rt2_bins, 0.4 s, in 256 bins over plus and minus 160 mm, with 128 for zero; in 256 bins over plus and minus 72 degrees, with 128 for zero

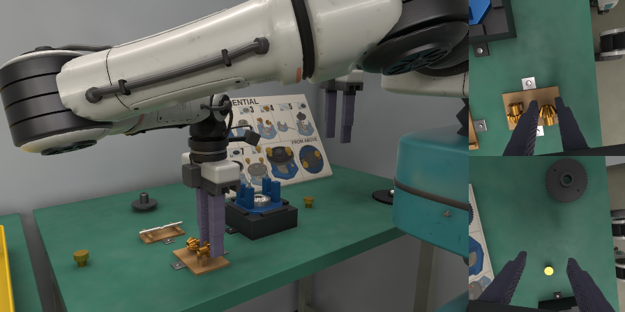R 510 -200 182, 0 0 -100, -96 29 0, 66. L 400 235 37, 0 0 -100, -100 -2 0, 28. Base. Camera -154 526 351, 83 -51 -23, -53 -85 -1

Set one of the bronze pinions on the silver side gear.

0 128 128 128 128 128 128 123 143 103 178 128 128 128 220 128 128 128
